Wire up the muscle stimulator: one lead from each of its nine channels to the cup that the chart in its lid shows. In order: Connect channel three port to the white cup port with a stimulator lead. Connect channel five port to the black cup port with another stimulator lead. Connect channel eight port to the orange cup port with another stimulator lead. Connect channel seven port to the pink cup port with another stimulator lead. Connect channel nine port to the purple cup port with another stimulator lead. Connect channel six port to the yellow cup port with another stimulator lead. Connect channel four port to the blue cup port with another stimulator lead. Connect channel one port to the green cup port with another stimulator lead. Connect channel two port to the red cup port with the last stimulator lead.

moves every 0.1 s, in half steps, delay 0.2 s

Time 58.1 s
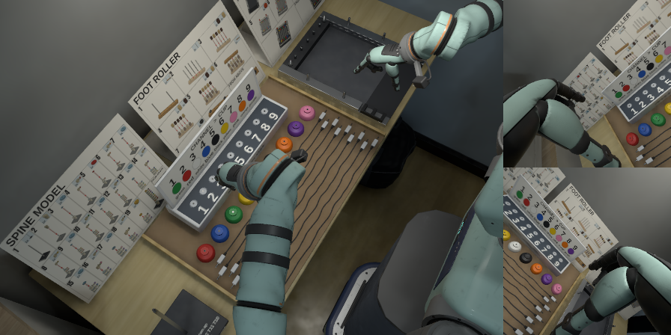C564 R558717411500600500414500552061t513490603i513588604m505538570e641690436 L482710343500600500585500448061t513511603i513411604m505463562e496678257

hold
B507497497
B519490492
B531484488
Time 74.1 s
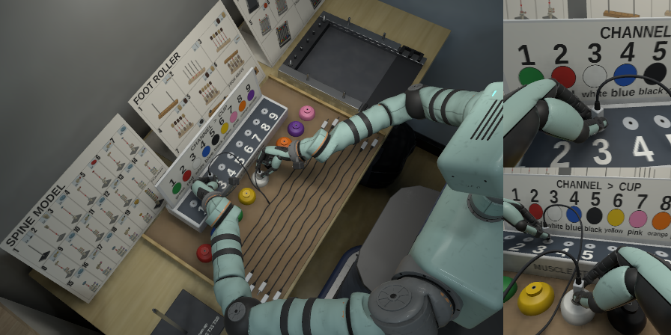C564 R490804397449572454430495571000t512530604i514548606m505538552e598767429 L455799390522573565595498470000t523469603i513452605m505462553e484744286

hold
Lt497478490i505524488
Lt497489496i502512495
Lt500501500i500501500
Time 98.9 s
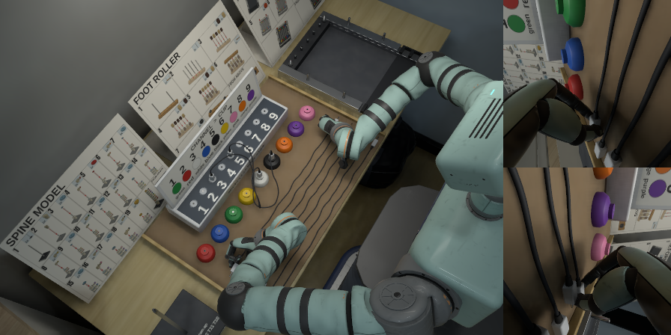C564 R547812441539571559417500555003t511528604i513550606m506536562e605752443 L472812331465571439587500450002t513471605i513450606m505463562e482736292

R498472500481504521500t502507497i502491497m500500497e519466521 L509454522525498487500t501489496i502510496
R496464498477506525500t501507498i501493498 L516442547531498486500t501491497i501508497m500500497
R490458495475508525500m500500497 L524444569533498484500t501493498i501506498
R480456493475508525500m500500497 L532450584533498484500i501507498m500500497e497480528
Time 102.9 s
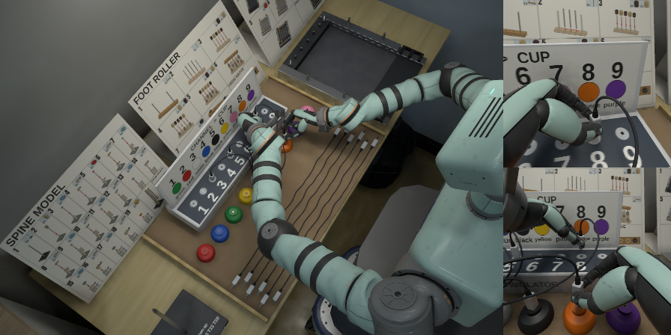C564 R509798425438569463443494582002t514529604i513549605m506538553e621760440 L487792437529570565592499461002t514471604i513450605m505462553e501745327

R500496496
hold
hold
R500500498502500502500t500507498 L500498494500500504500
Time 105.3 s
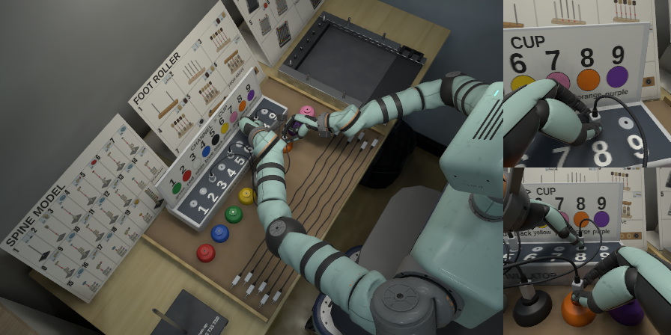C564 R509804425436568463443491582000t514530604i514548605m506538553e622764436 L487798437526573563592502460000t514469603i513451605m505462553e505747330

R500504498t501524489 L502502498
R498496498e498492508 L502494500
R498496498 L500494500
R500496496
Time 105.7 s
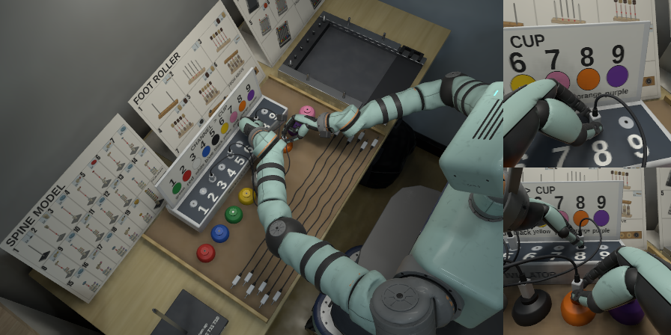C564 R509804425436568463443491582000t515530604i514548605m506538553e622765436 L487798437526573563592501461000t515469603i513451605m505462553e505747330

L502496496
hold
Rt502522490i504477489 Lt501483493i503518492
Rt502524488i505475487 Lt501491497i502511496
Rt502522490i504478489
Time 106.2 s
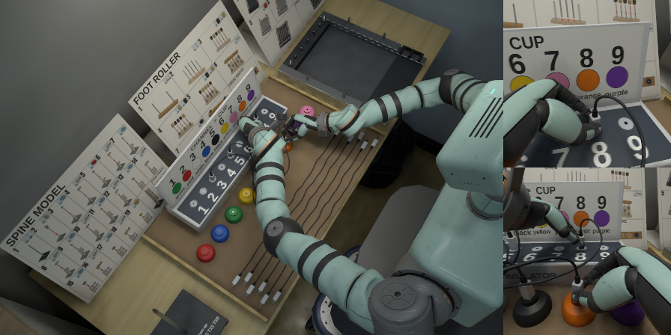C564 R509804425436568463443491582000t514530604i513548605m506538553e622764437 L487798437526573563592501461000t514469603i513451605m505462553e504747329

Rt501514495i502485494 Lt501489497i497513495
Rt501510497i502488496 Lt502490497i500512496
Li501511496
Ri502488496
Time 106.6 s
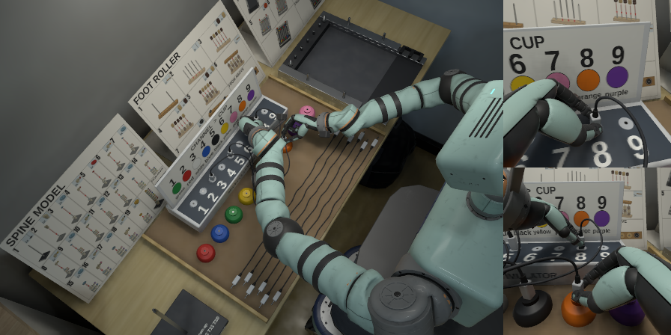C564 R509804425436568463443491582000t514530604i513549605m506538553e622764437 L487798437526573563592501461001t513470604i514451605m505462553e504747329

Rt500505498i501494498 Lt501495498i501505498
R500496498t500500499i499500500 Lt499500500i500500499
Rt500499500i500501500 L500496498t500501500i500499500
R500496498t500499500i500501500 L500494498t500502500i500499500
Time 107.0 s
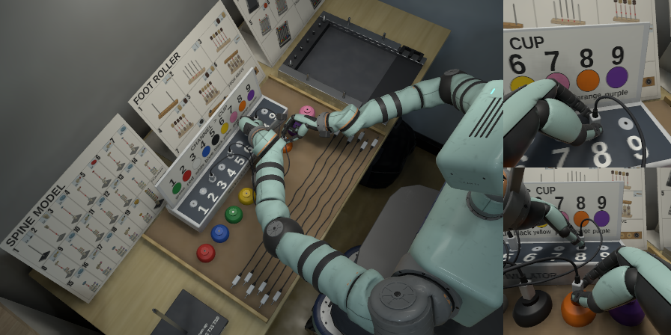C564 R509804425436568463443491582001t514530604i513549606m506538553e622764437 L487798437526573563592501461001t514470604i513450605m505462553e504747329

R500494498t500498500i500502499 Lt500502500i500498500
Rt500497500i499503500 L502494496t500503500i499497500
R504492498t500494500i500506500m500500502 L499490490t500505500i500495500m500500502
R508490500i500505500m500499506 L495484482m500501506e481492485
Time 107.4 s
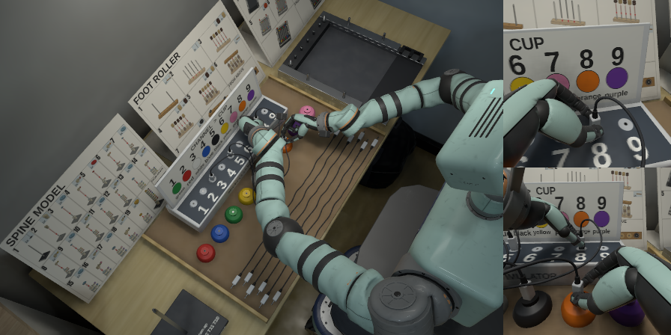C564 R509804425437568463443491582004t514527604i513551606m506538553e622764437 L487798437526573563592501461004t513473604i513448605m505462553e504747329

R512486505504500496500t499497501m500499504 L493468472496500502500i500497500m500501504
R518482507511498489500i500501500m499499506 L494448462488500505500m500501506
R520474507517496483500t499500500m499500505 L501432452479502511500m500500504
R518466505521494477500m500500502 L507422446473504515500m500500504e453444472
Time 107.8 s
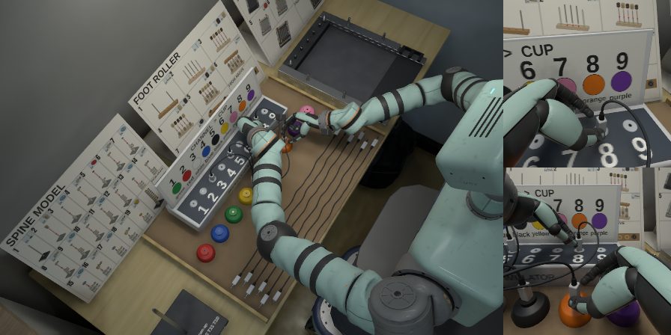C564 R511802426437569464443491582012t513522604i513557605m506537557e623762438 L486794434525574562592501461011t513477604i513444605m505463557e500745325

R516458501523494475500m500500502 L508438432469506514500e456444468
R514450497523494473500m500500502 L503466412469504514500m500500502e460458456
R512448495523494473500 L499486400469504516500e465468448
R510446495523496473500 L499498396467504514500
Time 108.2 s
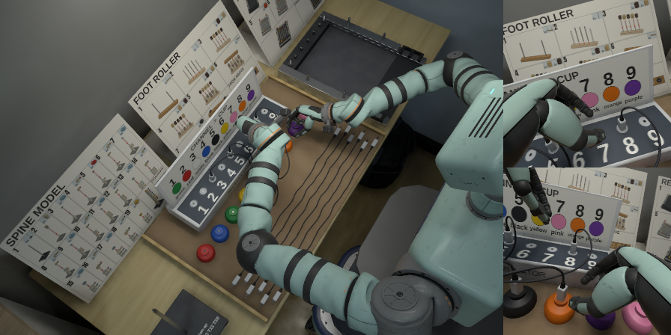C564 R515796428450583474439488578012t513522604i513557606m505536560e621753445 L486781422518586547591503459011t513477604i513443605m505464561e489735317

R516450495526496471500 L499502396467504514500
R526456495526494471500e471458517 L497502396467504516500
R536474498523494473500 L499504396467504514500
R542496502523494473500 L499504396467504514500
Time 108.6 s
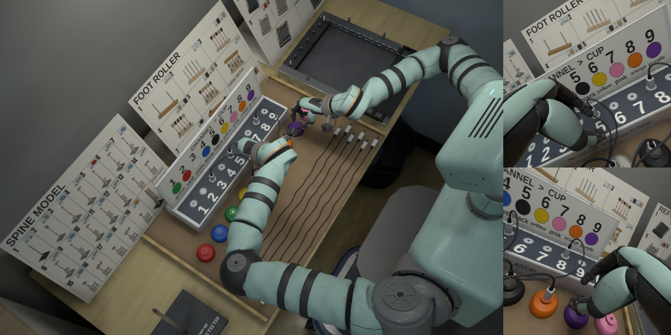C564 R519786428469594489434487574012t513522604i513557606m505536562e615744449 L485780399508596526589505456011t513478604i513443605m505464562e483730305

R542512502525494473500 L497508398467504516500e486472459
R540522502525494473500 L493514398467504516500
R540528502523496473500 L489518399467502514500
R540530502524496471500 L487524401467502514500
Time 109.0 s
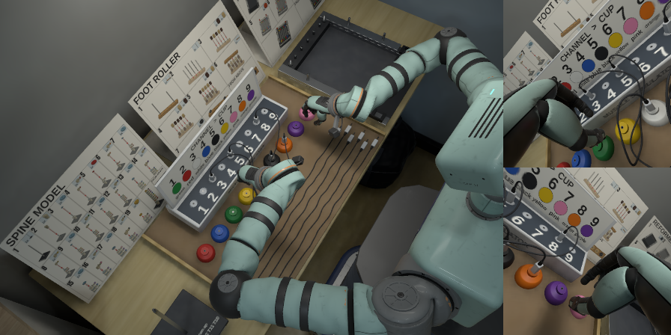C564 R528784429489599506428488568012t513522604i513557606m505536562e613739451 L484782376496600503587505452011t513478604i513443605m505464562e479724294

R540532502524496471500 L485530403467502516500
R540532502523496473500 L481534405467502516500
R540530502525494473500 L481536405467504516500
R538530502525494473500e488516491 L481538405469504516500
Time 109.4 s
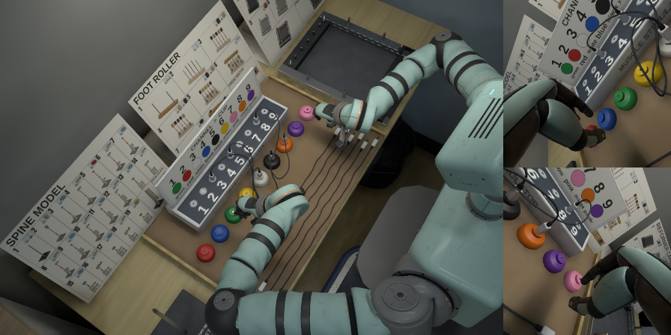C564 R537792430509597524423492563012t513522604i513557606m505536562e611742450 L481787353484597480586504449011t513478604i513443605m505464562e478723285

R530530502523496475500 L483540409469502516500
R520530499523496475500 L482540415469502514500e505512480
R510524497521496475500 L487538439471502513500
R502518496517496481500 L495532474477502513500
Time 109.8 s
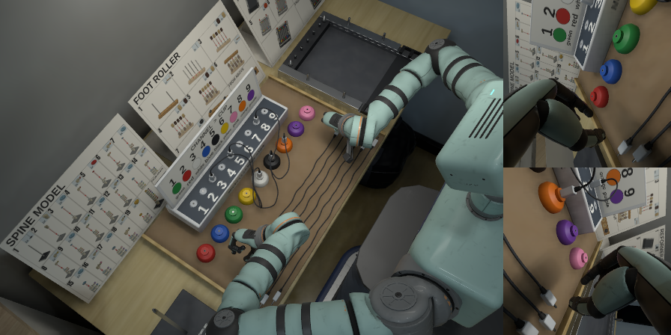C564 R546799432526587542419496559012t513522604i513557606m505536562e609746447 L476796332471587459584502446011t513478604i513443605m505464562e478725276

R502510498511496489500 L502520494485502509500
R502502500
R502498500502500500500
R502496498
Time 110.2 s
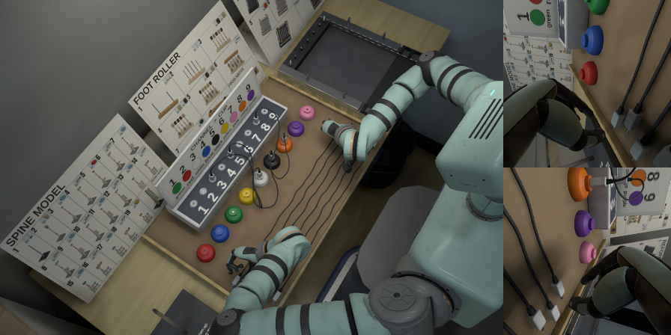C564 R547803432536576554417500556012t513522604i513557606m505536562e605752443 L474803323463576446583500444011t513478604i513443605m505464562e479730278

hold
hold
R500504502502500498500 L500506500498500500500
R500516506504498496500 L496518500494502504500
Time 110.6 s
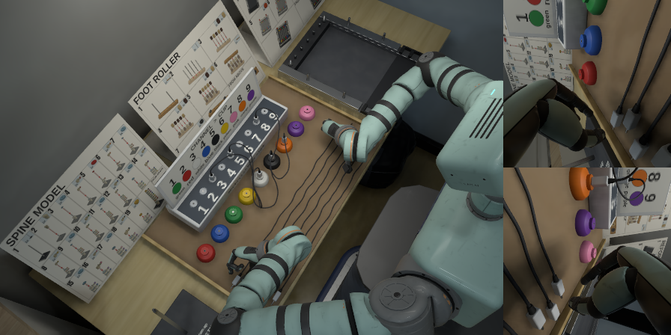C564 R547803432536576555417500556012t513522604i513557606m505536562e605752443 L474803323463576446583500444011t513478604i513443605m505464562e479730278

R502526506506498494500 L496526500494504506500
R502530504508498494500 L498530500494504506500
R502526502 L498526498
R502516500502498500500 L500518498498502502500
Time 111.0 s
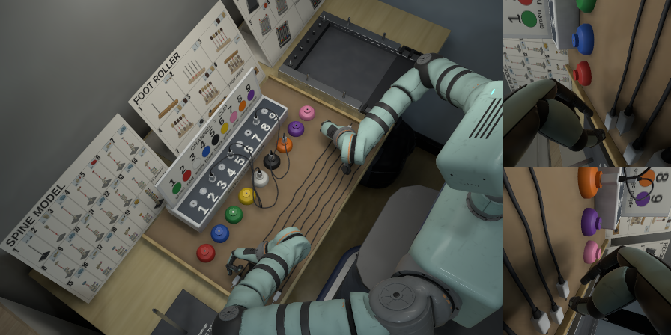C564 R547807433538573557417501555012t513522604i513557606m505536562e604753442 L473807324461573444582500443011t513478604i513443605m505464562e480733280

R502508498 L502508498
hold
L502498500t500501501
L502498500
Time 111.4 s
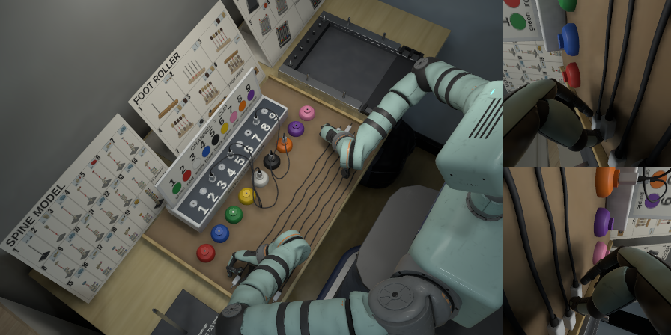C564 R547811433538571560416500554012t513522604i513557606m505536562e603755441 L472812323459571442581500442011t513477604i513443605m505464562e481736281

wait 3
R502496500
hold
R502498500 Lt501501500
hold
hold
Rt500503500i500496500 L502498498t501496500i500503500
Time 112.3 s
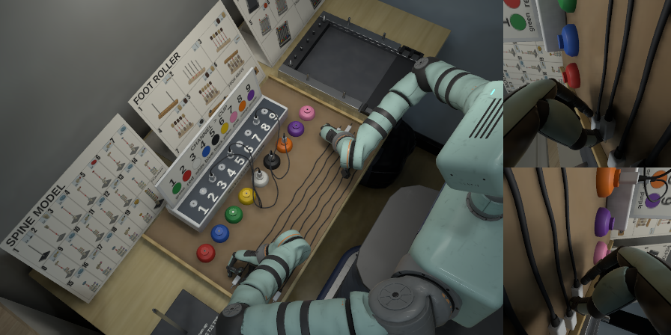C564 R547812433538571559416500554012t513522604i513557606m505536562e603754441 L473812323459571443581500442012t512478605i513443605m505464562e481736281

R502498498t500504500i500494500 Lt501495500i500505500
R504498498t500504500i500494500 L504500498t501495500i500505500
R504498498t500504500i500494500 L504500498t500495500i500505500
R502498498t500504500i501494500 Lt501495500i500505500
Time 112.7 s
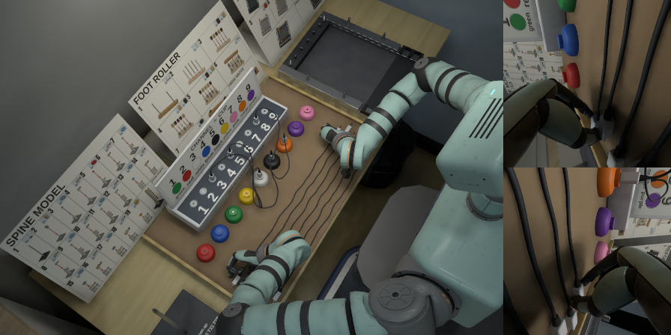C564 R548812433538571559416500554007t513525604i513553606m505536562e603754441 L473812323459571443581500442007t512475605i513446605m505464562e481736281

R502498498t500504500i501494500 L502498498t502495500i501505500
Rt500501500i500497499 Lt502498500
R502496498498500500500t500506498i501491497m500500499e494494504 L502496498502500498500t502493498i501507498m500500499
R502492498494502506500t501512496i502486494m500500497e500488508 L502486500508498494500t503487495i502513495m500500497
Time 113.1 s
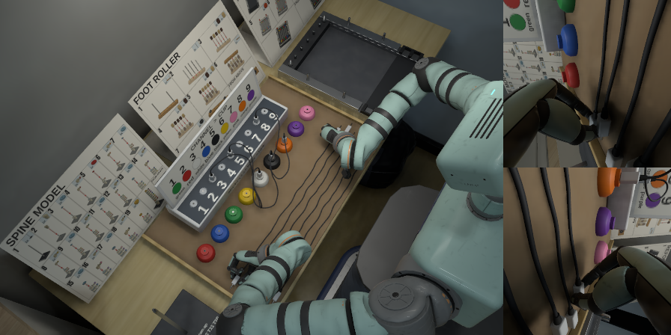C564 R548812433538571560416500554003t513527605i513549607m505536562e604755441 L473812323459571443581500442002t511471605i513450606m505464562e481737281

R500484500489506513500t501511496i502488495e509486513 L502472504514498493500t502486495i502514494
R500478500485508521500t501507498i501493498m500500497 L505456518521498489500t501491497i501508497m500500497e489460485
R500472500481510525500i501494498m500500497 L508446534527496485500t501493498i501506498m500500497e488456491
R500468502479510525500 L513448559529496483500
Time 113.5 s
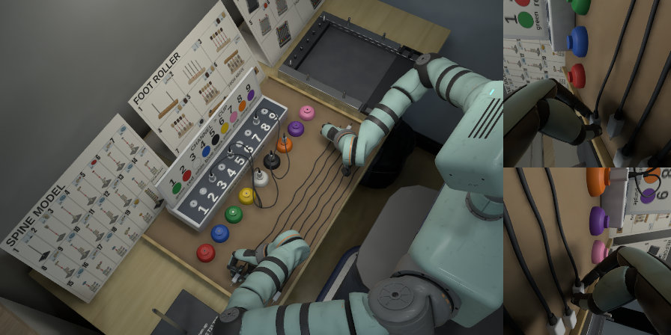C564 R547810433535577554418497557002t513528604i513547605m505536560e604753443 L473808324463577448582501442001t512471604i513451605m505463560e480734279

R498468506479510525500m500500497 L518454577529496483500m500500497
R491466512479512527500 L520456585529496483500
R489462515479512527500 L520458585529496483500i501508497m500500497
R487460519479510525500m500500498 L520458583529496483500t502491497i502509497e498486534
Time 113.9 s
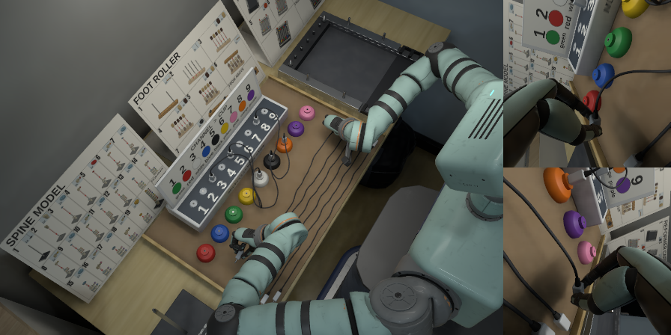C564 R546804434522590538424492564002t513527604i513548606m505537557e610747447 L477798339475591466584503445001t512471604i513451605m506463557e478726279

R485462523479510525500 L522458583529496483500t502489496i502511496m500500498
R485462523479510527500 L520458583531498486500t502487495i502512495m500499498
R485462523481510527500m500501499e527464513 L518462583531498486500t502486495i502514495
R485464523481510527500e527464511 L514466585531496484500t502485495i502515494
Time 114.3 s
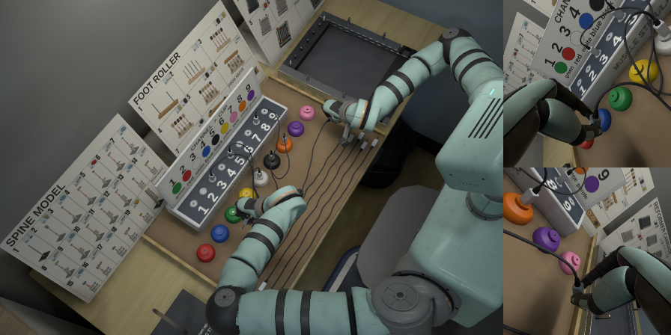C564 R542796438505598521431488572002t513527604i513548606m505537555e617740451 L482789359488598486586503449001t512470604i514451605m506463554e478724287

R483466523479512527500 L509470589531496484500
R483466525479512527500 L505476590531498484500
R481468525479510527500t501508498m500500499 L499482590531498484500i503515494
R479474527479510527500t501507498 L495486590531496486500
